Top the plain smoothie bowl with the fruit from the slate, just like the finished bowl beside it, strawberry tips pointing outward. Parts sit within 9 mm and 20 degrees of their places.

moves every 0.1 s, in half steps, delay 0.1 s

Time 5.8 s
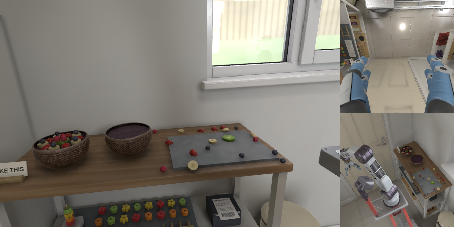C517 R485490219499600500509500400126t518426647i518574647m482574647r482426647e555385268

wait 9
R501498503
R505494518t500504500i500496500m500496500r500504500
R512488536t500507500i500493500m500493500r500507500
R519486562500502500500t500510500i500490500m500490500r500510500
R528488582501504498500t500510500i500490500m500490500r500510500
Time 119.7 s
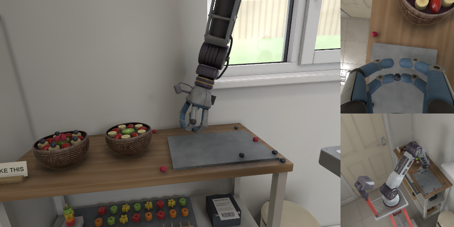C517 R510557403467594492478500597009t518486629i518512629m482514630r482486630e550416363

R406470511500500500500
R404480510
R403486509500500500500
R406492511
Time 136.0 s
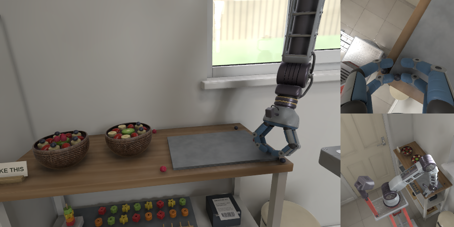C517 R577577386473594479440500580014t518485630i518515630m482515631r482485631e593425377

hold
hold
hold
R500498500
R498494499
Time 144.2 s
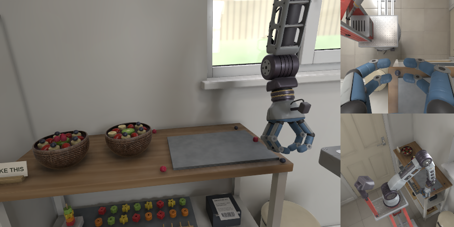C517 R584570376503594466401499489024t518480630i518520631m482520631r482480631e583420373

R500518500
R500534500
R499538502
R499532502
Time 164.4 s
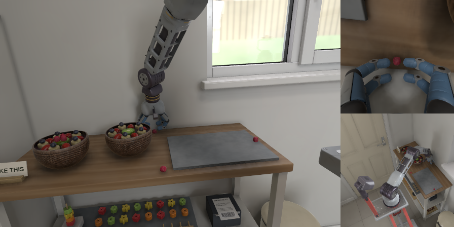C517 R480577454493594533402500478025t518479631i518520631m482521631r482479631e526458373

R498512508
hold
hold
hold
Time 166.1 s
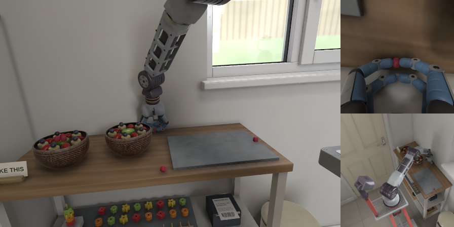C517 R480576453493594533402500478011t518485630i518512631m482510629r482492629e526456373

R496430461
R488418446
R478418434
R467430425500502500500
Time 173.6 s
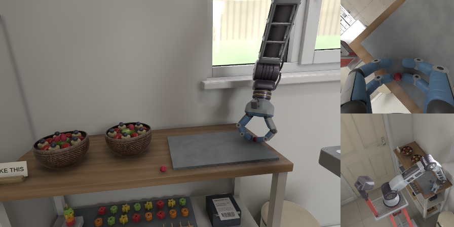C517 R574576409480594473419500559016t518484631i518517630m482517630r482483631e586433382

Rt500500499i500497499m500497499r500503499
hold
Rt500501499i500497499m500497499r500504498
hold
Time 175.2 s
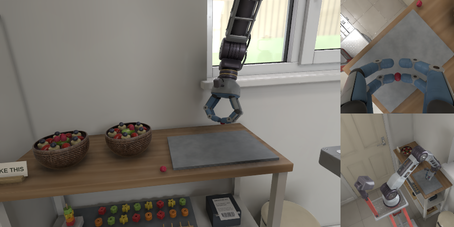C517 R537556408480594473419500559008t518487630i518511629m482515630r482487630e564420371

R393480496500498500500
R395484497
R394488494
R394490494
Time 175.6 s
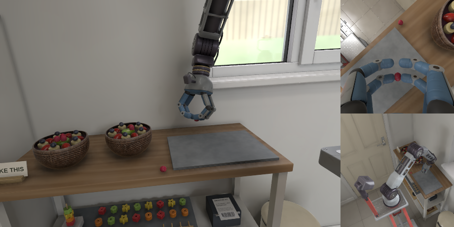C517 R514552407481594473419500558008t518487630i518511629m482515630r482487630e551421367

R392492495
R393492496
R393494496
R393498496
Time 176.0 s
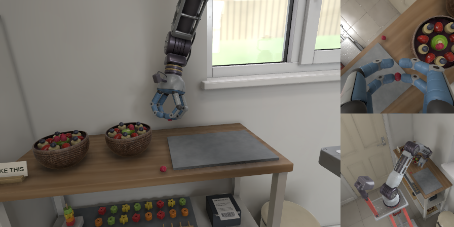C517 R491551406481594473419500558008t518487630i518511629m482515630r482487630e539426365

R392500495
R394500494
R401500495
R415502497
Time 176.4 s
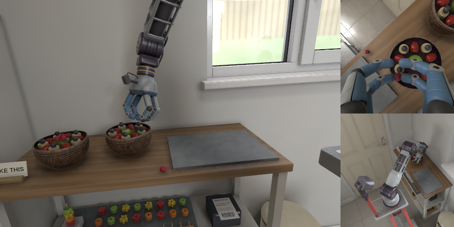C517 R469551405480594473419500558008t518487630i518511629m482515630r482487630e528434362

R435502498
R461502499
R485500499
hold
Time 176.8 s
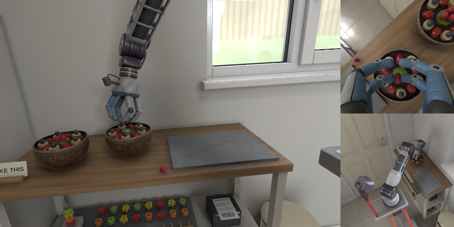C517 R459551404480594473419500558008t518487630i518511629m482515630r482487630e523438362

hold
hold
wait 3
R500516500
R498530499
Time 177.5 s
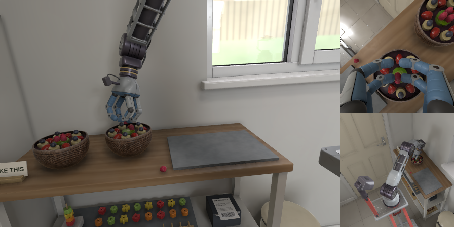C517 R459551404480594473419500559008t518487630i518511629m482515630r482487630e523439362

R498534499
R500526500
R500520500
R500512500
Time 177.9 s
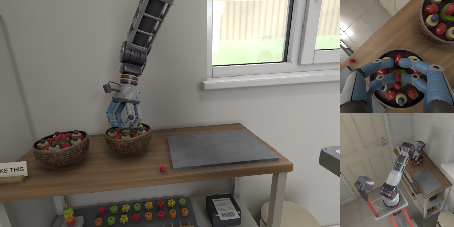C517 R459557404480594473419500559008t518487630i518511629m482515630r482487630e522442363

Rt500498500i500502500m500499499r500500499
Rt500496501i500506501m500503500r500496500
Rt500494501i500509501m500505500r500494500
Rm500506501r500494501
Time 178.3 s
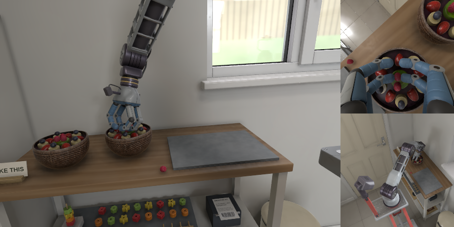C517 R459559404480594473419500559014t518484630i518514630m482516630r482485630e521443363

Rm500504501
Rm500502500r500498500
hold
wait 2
R501484498
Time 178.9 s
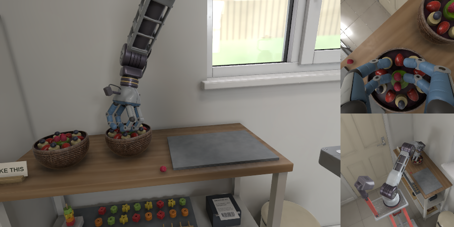C517 R459558404480594473419500559024t518480631i518520630m482520630r482480630e521443363

R505468494498496499500
R527464475498480499500
R547474456497464501500t500499500
R559490446497450501500
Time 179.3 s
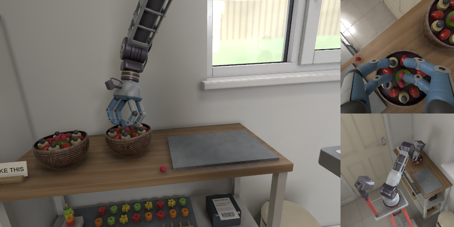C517 R464552399484594469412500547024t518480631i518520630m482520630r482480630e524436361

R558510448497442501500
R554520450496438500500
R551522458496438500500
R547526460496438500500
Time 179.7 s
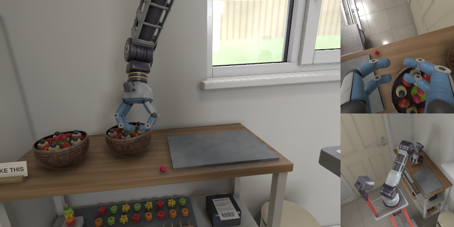C517 R477555388498593463400500504025t518479631i518520630m482520630r482480630e524433359

R547528460496440498500
R547530462496440498500
R548534463496440498500
R549540461497442496500
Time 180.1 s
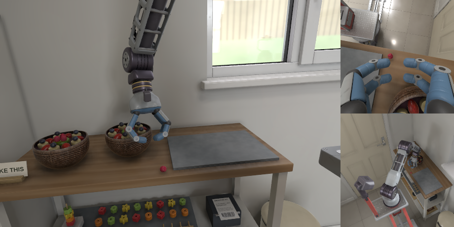C517 R486561381513592463406500465025t518479631i518520630m482520630r482480630e522433357

R547542460499448497500
R537536469498464499500
R526526477498480499500
R514514489500490500500
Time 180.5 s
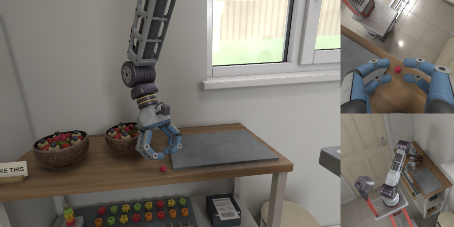C517 R496570374526591469423500436025t518479631i518520630m482520630r482480630e519434355

hold
hold
hold
R497518501501502498500
R496534500
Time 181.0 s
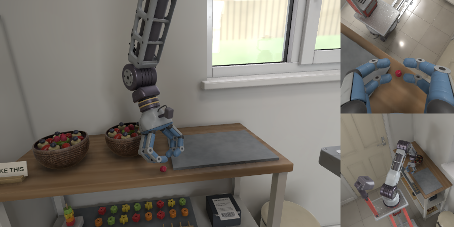C517 R497571373527591469424501435025t518479631i518520630m482520630r482480630e518435355

R494538499500502500500
R497530501
R499524502
R499514502
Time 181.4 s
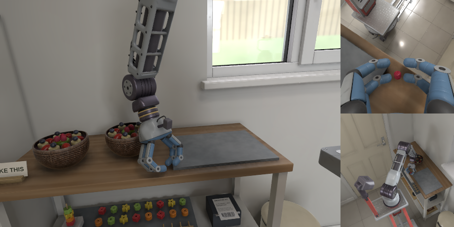C517 R496578373527591469424501436025t518479631i518520630m482520630r482480630e516441357

hold
R500502500
hold
Rr500499501
Rt500502500i500499501m500498500r500501501
Rt500505500i500496500m500495500r500504500
Rt500505500i500495500
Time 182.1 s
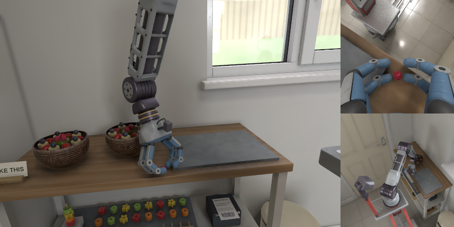C517 R496579373527591470424501436024t518480631i518520631m482520630r482480630e516441357

Rt500504500i500495500m500495500r500505500
Rt500499500i500499500m500499500r500502500
Rt500500499i500498499m500497499r500504499
Rt500501499i500498499
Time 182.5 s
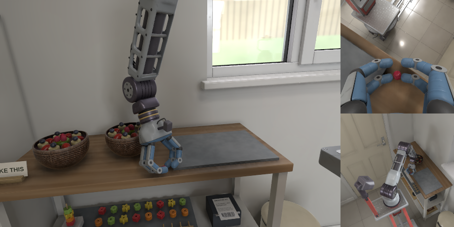C517 R496579373527591470423501436016t518484631i518515630m482515630r482482631e516441357

hold
Ri500498499m500498499r500504499
Rt500501500i500498499
Rt500501500m500498499
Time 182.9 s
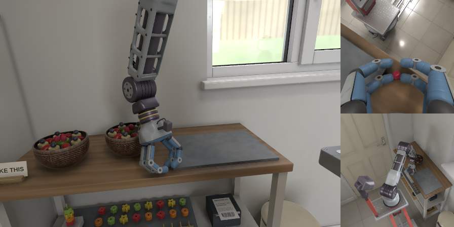C517 R496579373527591470424501436011t518485630i518513629m482513630r482485630e516441357

hold
R501498498t500501500i500499500r500503499
R504484500500498500500t500501500m500497499
R510470502499490502500
R521464512501472503500
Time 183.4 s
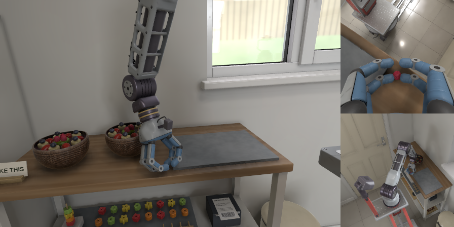C517 R497576374527592470426500433009t518487630i518512629m482513630r482485630e517438356

R531466519503452504500
R534474523503442504500
R535484525503440504500
R532494526504440506500
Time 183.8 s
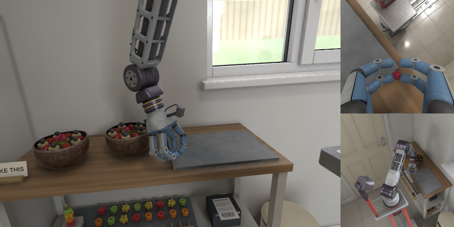C517 R504570379533593484457500410009t518487630i518512629m482513630r482485630e519431353

R533498524504440506500
R530500525502438505500
R528502524499438506500
R527504526499440506500
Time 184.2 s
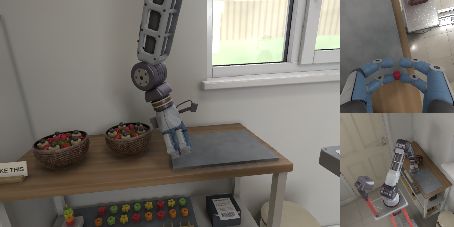C517 R510570384532595500501500400009t518487630i518512629m482513630r482485630e522427352

R527506526499440506500
R529508527499440506500
R533510529499442506500
R530508525498454504500
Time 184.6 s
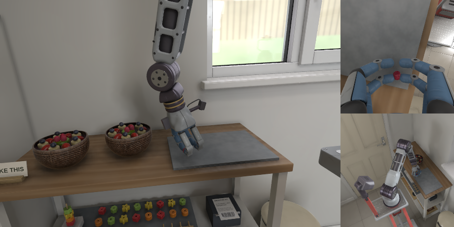C517 R516572391525596512544500410009t518487630i518512629m482513630r482485630e527425354

R526510521498468504500
R516516514499484502500
R506522505
R500520500
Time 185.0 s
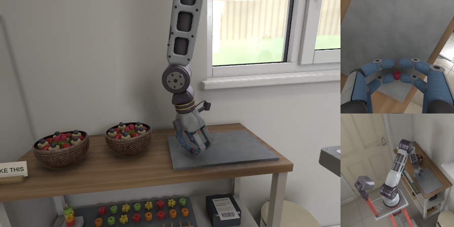C517 R520574394521597515557500418009t518487630i518512629m482513630r482485630e529425357

R500512500
R500506500502500501500
hold
hold
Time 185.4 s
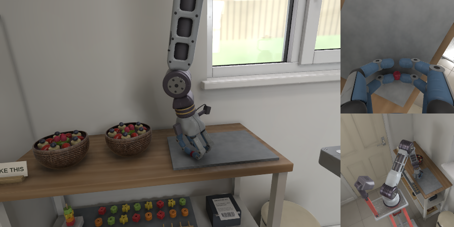C517 R520577394521597515557501418009t518487630i518512629m482513630r482486630e528427358

hold
hold
Rt500498500i500502501m500501500r500501500
Rt500494501i500507502m500506501r500496501
Rt500492501i500510502m500509501r500493501
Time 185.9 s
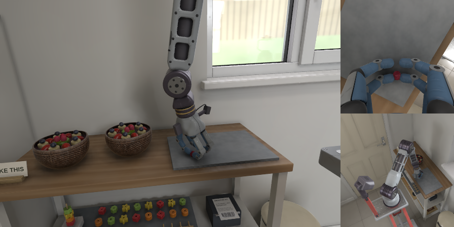C517 R520577394521597515557501418010t518486630i518512629m482513630r482486630e528427358

Rm500508501r500492501
Rt500496500r500495500
hold
hold
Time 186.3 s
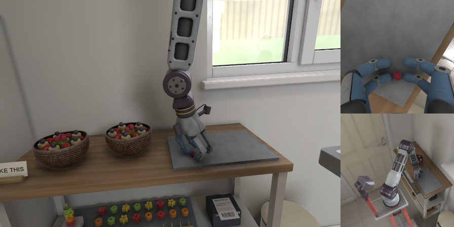C517 R520577394521597515557501418027t518478630i518521631m482522631r482478630e528427358

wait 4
R500484500
R498470499503500495500
R499464497513500477500
R496468498525500461500t500502500i500499500m500499500r500501500
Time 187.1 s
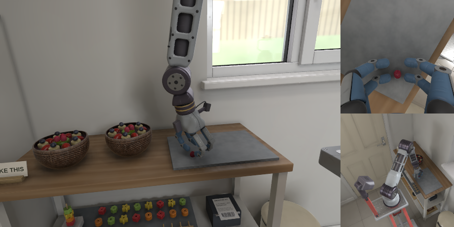C517 R520573394522596516557501418028t518478630i518522631m482522631r482478630e529425357

R494470499533498454500
R494472499536498453500
R495476497535500450500m500499500
R493478497535500450500
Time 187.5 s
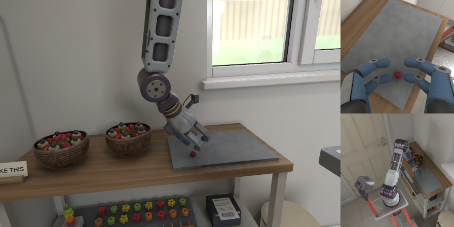C517 R520566394553576538558500418025t518480630i518521631m482521631r482479630e513432346

R491484496534500452500
R491490496533500454500
R494504495529500456500
R495514496524500463500
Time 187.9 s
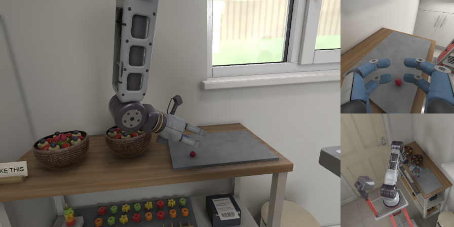C517 R519562394572547551558500418025t518480630i518521631m482521631r482479630e503444343

R497512496515500478500
hold
hold
hold
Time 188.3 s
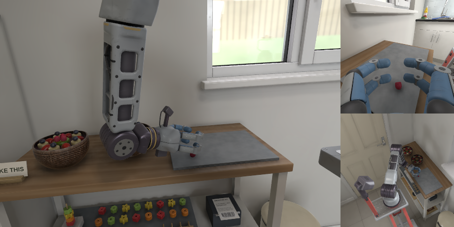C517 R519563393579528555558500418025t518480630i518521631m482521631r482479630e497456342

R502520501500498500500
R504538502
R503542499
R503534499
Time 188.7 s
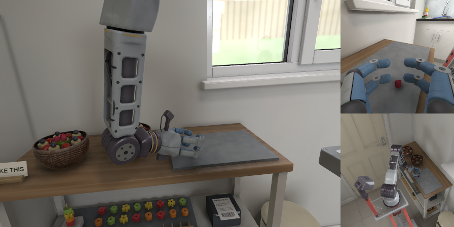C517 R519567393578528556558500419025t518480630i518521631m482521631r482479630e496460342

R500524500
R500516500
hold
R500502500
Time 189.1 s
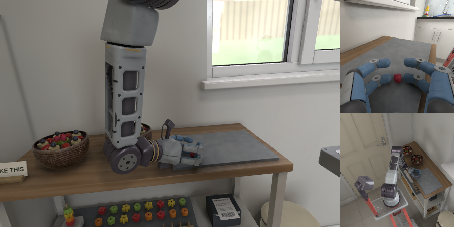C517 R519573393578528556558500419025t518480630i518521631m482521631r482479630e496465343

hold
R500500500501500498500
hold
hold
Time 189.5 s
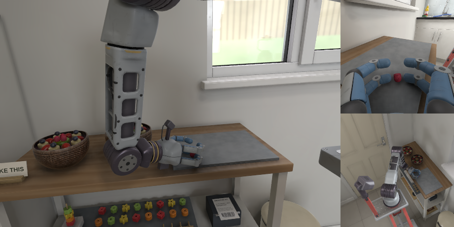C517 R519573393578527556558500419025t518480630i518521631m482521631r482479630e495465343

Rt500501500i500498500m500498500r500501500
Rt500504500i500495500m500495500r500505500
Ri500495500m500495500
Rt500504500i500495500m500495500r500505500
Rt500503500r500504500
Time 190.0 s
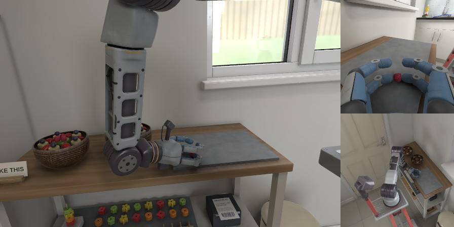C517 R519573393578527556558500419017t518483630i518516631m482516631r482483630e495466343

Rt500500499i500497498m500497498r500502499
Ri500497498m500497498r500502499
Rt500500499i500496498m500496498r500503498
Rt500501500r500503499
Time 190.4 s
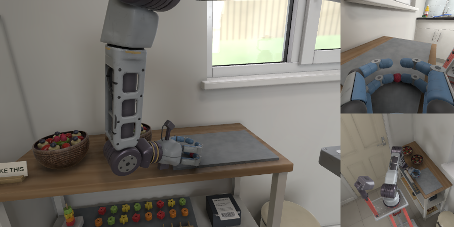C517 R519573393578527556558500419013t518484630i518513629m482514630r482485630e495466343

R500498500
R500494500r500503499
R499484502498506504500
R499474502497514507500
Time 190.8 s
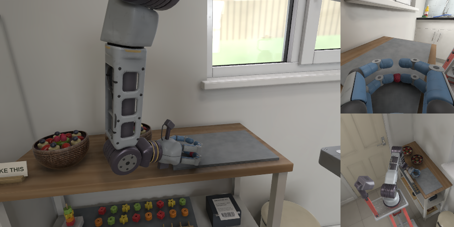C517 R519571393579528555557500418010t518485630i518511629m482514630r482485630e496464343

R499474502493532514500
R500482500489550519500
R500486500490558526500
R501490498492560527500
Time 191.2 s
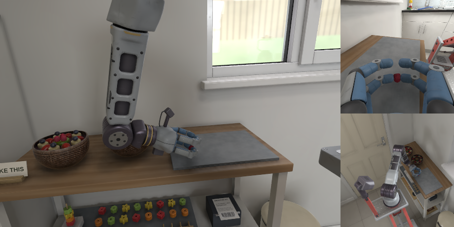C517 R519568392587539531534500406010t518485630i518511629m482514630r482485630e500459347

R501492498496560527500
R499494497498560528500
R497494496502560528500
R497494496504560529500
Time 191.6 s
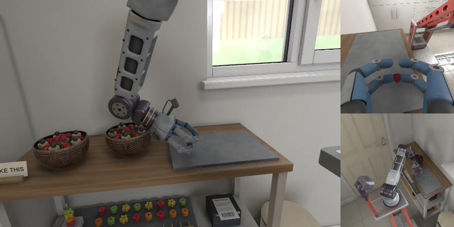C517 R519566390579560488484501401010t518485630i518511629m482514630r482485630e511453359

R495498496507560528500
R494498495510558525500
R492500494513558524500
R492500494516560523500
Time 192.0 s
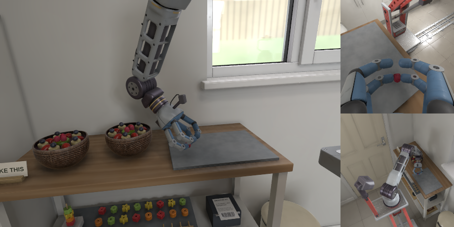C517 R517566389559573465449501414010t518485630i518511629m482514630r482485630e519449364

R491502496518560522500
R489504495520558518500
R489504495524558516500
R486506496524560514500
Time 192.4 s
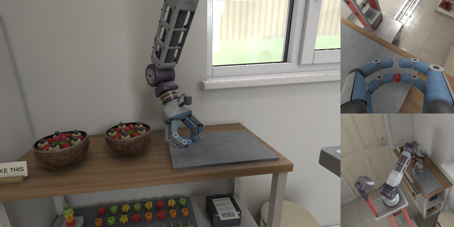C517 R513568387526587458414501449010t518485630i518511629m482514630r482485630e530437367

R486506496525560512500
R486506498527558508500
R484506497529558505500
R483508499528558502500
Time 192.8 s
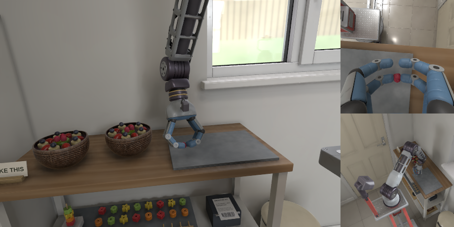C517 R510569387504595470400501492010t518485630i518511629m482514630r482485630e535429364

R484508501527558499500
R484508501526558497500
R484508501526558492500
R485508504525554490500
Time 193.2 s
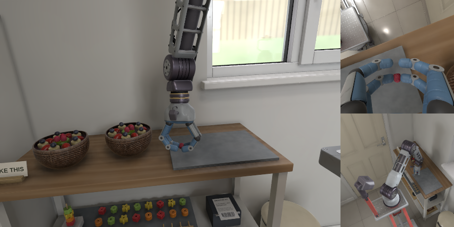C517 R506571388497599489406501535010t518485630i518511629m482514630r482485630e534424360

R487508505523550489500
R488508506520546490500
R488508506517544488500
R488508506516544485500
